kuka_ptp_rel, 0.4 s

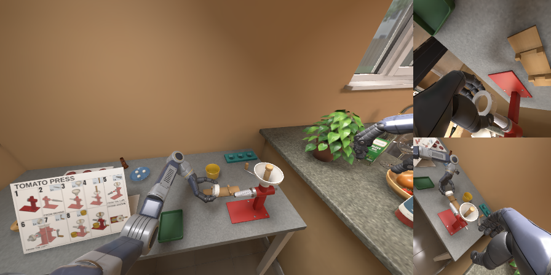R joints 80 100 -44 83 115 -102 -21, 404 -364 506, 0 0 -100, 76 65 0, 42, tips 15 18 124, 21 76 125, 4 75 126, -12 76 122, -28 78 109. L joints 5 49 -12 44 60 -106 130, 554 18 147, 9 -98 -19, 62 -10 78, 48, tips 15 -17 124, 21 -79 125, 4 -81 126, -13 -74 122, -28 -76 110. Torso joints 700. Base. Camera 123 8 722, 84 9 -54, 11 -99 0

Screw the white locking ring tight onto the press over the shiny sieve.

R: PTP_REL {A1 -0.09, A2 -0.02, A3 -0.10, A4 -0.11, A5 -0.07, A6 0.03, A7 -0.08}
R: GRIP(42.2)
L: PTP_REL {A1 -5.61, A2 -9.57, A3 6.11, A4 6.86, A5 7.48, A6 6.63, A7 6.21}
L: GRIP(33.4)
